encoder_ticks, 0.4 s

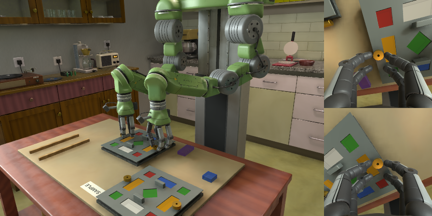R joints -9 -20 62 72 64 -152 -165, 453 -138 49, 1 0 -100, -53 -85 -1, 26, tips 18 -21 147, 18 21 147, -18 21 146, -18 -21 146. L joints -21 -25 86 44 48 -132 145, 451 52 49, 0 0 -100, -26 -97 0, 25, tips 19 20 147, 18 -21 147, -18 -20 147, -18 21 147. Torso joints 654. Base. Camera 1101 660 480, -71 -64 -30, -66 75 -3
1945,1820,2756,2873,2771,320,167,26,18,-21,147,18,21,147,-18,21,146,-18,-21,146,1803,1761,3024,2545,2593,550,3693,25,19,20,147,18,-21,147,-18,-20,147,-18,21,147,654,0,0,2048

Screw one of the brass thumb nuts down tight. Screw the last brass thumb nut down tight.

1931,1806,2846,2761,2704,396,564,6,18,-15,145,18,14,146,-18,13,146,-18,-13,146,1823,1790,2962,2602,2621,512,3259,4,19,9,143,18,-5,141,-18,-5,141,-18,5,142,654,0,0,2048
